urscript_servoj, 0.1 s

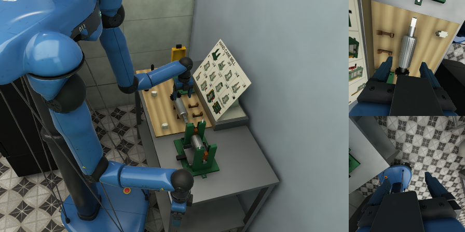R joints 8 0 110 0 -110 -8, 422 -265 222, 0 0 -100, 0 -100 0, 94. L joints 38 2 95 1 -98 -103, 374 440 155, 0 -1 -100, -91 -41 1, 76. Torso joints 830. Base. Camera 404 -734 1253, -4 68 -73, 99 12 6
servoj([0.1455, -0.0070, 1.9263, 0.0008, -1.9195, -0.1454]) # right
rq_move(0) # right
servoj([0.6566, 0.0406, 1.6617, 0.0091, -1.7119, -1.8048]) # left
rq_move(50) # left
set_torso([0.830])
set_base([0.000, 0.000, 0.0000])

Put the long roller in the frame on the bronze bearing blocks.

servoj([0.1470, -0.0067, 1.9252, 0.0007, -1.9190, -0.1468]) # right
servoj([0.6846, 0.0483, 1.5481, -0.0010, -1.6000, -1.8560]) # left
